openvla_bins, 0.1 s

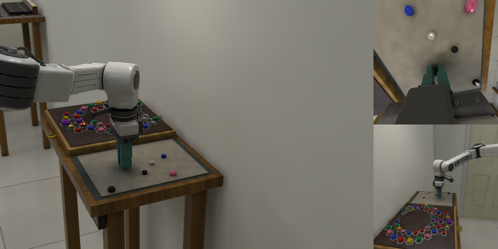R -161 95 1216, -3 92 40, 40 38 -84, 13. Base. Camera 600, 4 -92 -40

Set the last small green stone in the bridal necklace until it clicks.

129 119 132 128 128 128 1 128 128 128
